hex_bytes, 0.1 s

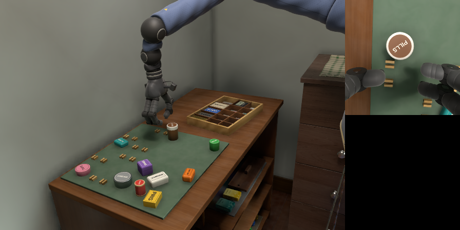R -76 516 1119, 8 100 -5, -51 -1 -86, 47, tips 0 -36 158, 15 34 160, -15 34 160. Camera 597, -3 40 91, 100 7 0

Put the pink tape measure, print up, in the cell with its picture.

76F97F7F780B7E27BAB00800800800800800800800800800
